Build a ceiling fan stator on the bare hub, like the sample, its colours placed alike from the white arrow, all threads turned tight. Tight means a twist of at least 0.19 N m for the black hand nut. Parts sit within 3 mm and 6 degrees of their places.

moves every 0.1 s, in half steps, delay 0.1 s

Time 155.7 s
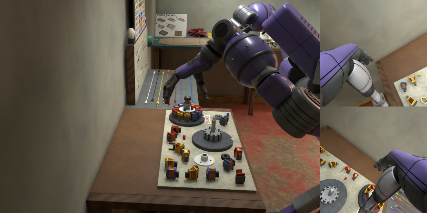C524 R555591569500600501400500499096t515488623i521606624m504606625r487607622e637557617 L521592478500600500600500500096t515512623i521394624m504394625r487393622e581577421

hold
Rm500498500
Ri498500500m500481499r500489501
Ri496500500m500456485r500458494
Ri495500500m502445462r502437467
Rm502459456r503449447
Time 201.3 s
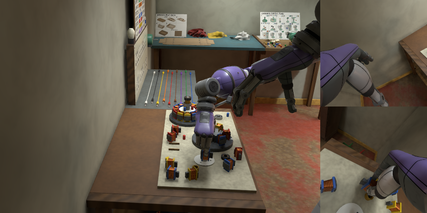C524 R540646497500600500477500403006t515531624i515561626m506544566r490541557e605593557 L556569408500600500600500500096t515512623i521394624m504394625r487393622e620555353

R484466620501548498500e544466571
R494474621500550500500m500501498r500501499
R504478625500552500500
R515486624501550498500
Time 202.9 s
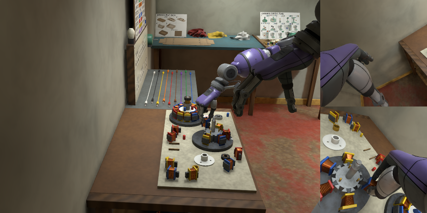C524 R549650562501600501410501457006t515531624i515561626m506545563r490543556e638577589 L556569408500600500600500500096t515512623i521394624m504394625r487393622e620555353

R498500499499500502500
R500502500496500505500
R502506501
R502510501
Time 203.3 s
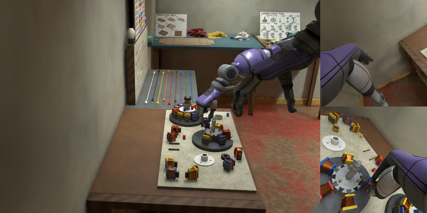C524 R549650562499600499410499457006t515531624i515561626m506545563r490543556e638577589 L556569408500600500600500500096t515512623i521394624m504394625r487393622e620555353

R501512498
R501512498
R500510500
R499510502e496498499
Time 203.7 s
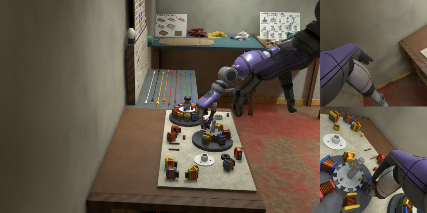C524 R549652562499600499410499456006t515531624i515561626m506545563r490543556e638578589 L556569408500600500600500500096t515512623i521394624m504394625r487393622e620555353

R500510500
R500510500
R500512500
R500510500
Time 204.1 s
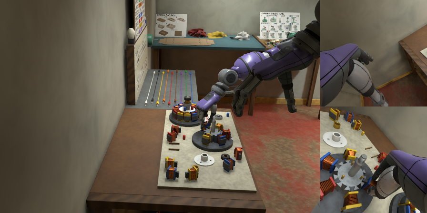C524 R549655562499600499410499456006t515531624i515561626m506545563r490543556e638579588 L556569408500600500600500500096t515512623i521394624m504394625r487393622e620555353

R500506500
hold
hold
Rt502514496
R500502500t501507498i501493498
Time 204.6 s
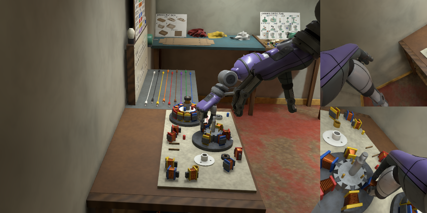C524 R549656562499600499410499456006t515531624i515561626m506545563r490543556e638580588 L556569408500600500600500500096t515512623i521394624m504394625r487393622e620555353

Rt500499500i500501500
R500500500
R500496500t500499500i500502500
R500482500t500498500i500502500
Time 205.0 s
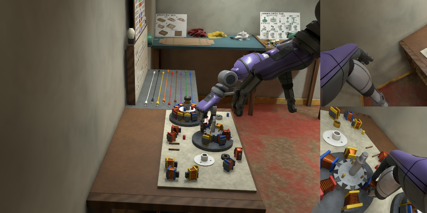C524 R549656562499600499410499456009t515529625i515562626m506545563r490543556e637580588 L556569408500600500600500500096t515512623i521394624m504394625r487393622e620555353

R498464499500502500500t500497500i499503500
R493444491498506499500t500492500i499509500m500500502r500499504
R484430475494510498500t500491500i500511500m500499507r500498506
R466432447491516497500m500499505r500498508
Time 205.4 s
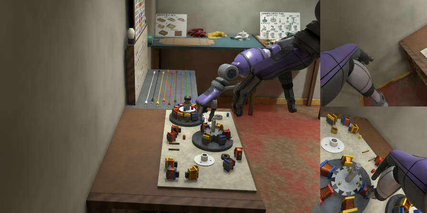C524 R549649561499600499409498458015t515526625i515566626m506545563r490542557e638576589 L556569408500600500600500500096t515512623i521394624m504394625r487393622e620555353

R449442422489522496500t500497500i500503500m500500506
R440460406487526495500m500500506r500500504
R437476403486528497500r500500502
R434490400484530498500m500500502
